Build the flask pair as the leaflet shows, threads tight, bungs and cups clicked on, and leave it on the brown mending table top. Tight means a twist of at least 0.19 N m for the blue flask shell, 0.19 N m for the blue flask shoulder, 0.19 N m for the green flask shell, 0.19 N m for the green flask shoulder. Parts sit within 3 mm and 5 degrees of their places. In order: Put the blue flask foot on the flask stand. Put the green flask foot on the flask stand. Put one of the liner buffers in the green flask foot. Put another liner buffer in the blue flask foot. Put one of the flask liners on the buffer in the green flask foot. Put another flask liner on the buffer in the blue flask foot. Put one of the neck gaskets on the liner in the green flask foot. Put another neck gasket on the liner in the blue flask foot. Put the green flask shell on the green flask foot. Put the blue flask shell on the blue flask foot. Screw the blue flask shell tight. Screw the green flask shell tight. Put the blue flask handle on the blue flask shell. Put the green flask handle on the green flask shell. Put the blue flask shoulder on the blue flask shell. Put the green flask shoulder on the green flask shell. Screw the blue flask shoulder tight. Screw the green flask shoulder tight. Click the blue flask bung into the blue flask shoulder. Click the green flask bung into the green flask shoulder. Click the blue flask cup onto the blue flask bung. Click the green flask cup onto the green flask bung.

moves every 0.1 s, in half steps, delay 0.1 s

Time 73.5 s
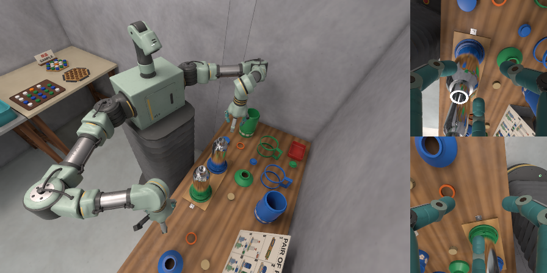C552 R468707299499600501470499595067t500459646i536521646m464521646e398641293 L547681409499600500598501522061t500539647i534481647m466481647e574638472

R583616472 L573476572502480500500
R583616474 L557480557500484500500
R581614472 L534486536
R577612474
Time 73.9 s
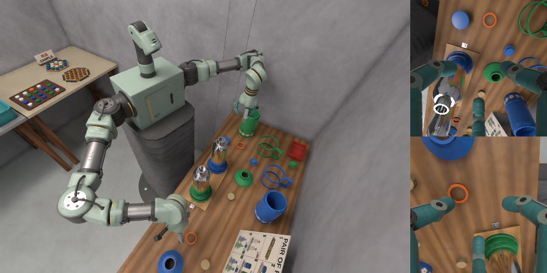C552 R482726295499600501470499595067t500459646i536521646m464521646e413652293 L559677422499600500594501533061t500539647i534481647m466481647e570636489

R559598481
R539582488 L498498502
R516550493
R504524498
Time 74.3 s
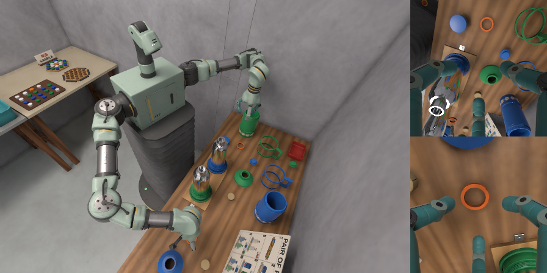C552 R493743291499600501470499595067t500459646i536521646m464521646e426662297 L562676424499600500594501535061t500539647i534481647m466481647e569636491

hold
hold
hold
hold
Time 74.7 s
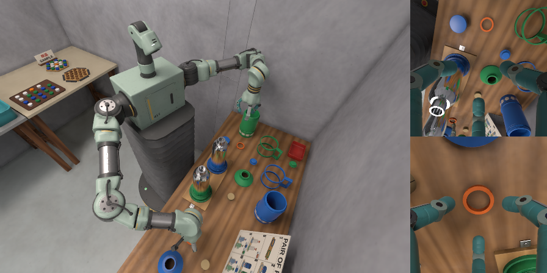C552 R494747291500600500470500595067t500459646i536521646m464521646e427664297 L562676424499600500594501535061t500539647i534481647m466481647e569636492

hold
hold
L494496498
hold
hold
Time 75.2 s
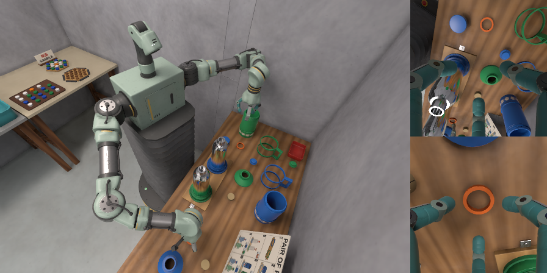C552 R494747291500600500470500595067t500459646i536521646m464521646e427665297 L562676424499600500594501535061t500539647i534481647m466481647e569636491

hold
hold
R498514500
R498532498
R498548498
